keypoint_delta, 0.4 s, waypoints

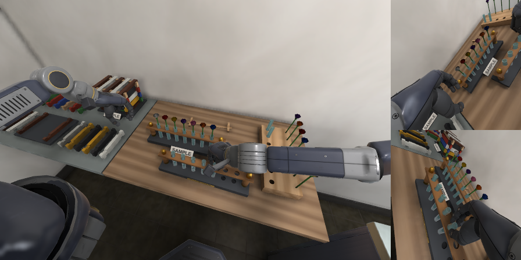R 77 518 305, 0 100 2, -40 -2 91, 10, tips 15 31 124, 24 58 125, 6 56 125, -10 41 63, -22 39 57. L -280 405 433, 0 100 0, -66 0 -76, 32, tips 14 -23 124, 24 -70 125, 6 -70 125, -10 -40 66, -22 -39 59. Base. Camera 633, 0 73 68, 100 0 0

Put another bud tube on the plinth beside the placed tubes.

R499498500503500494499500505t500496500i500504500m500503500r500500500l501500500 L500500500503500504497500497t500500500i500500500m500500500r500500499l500500500 B500500500
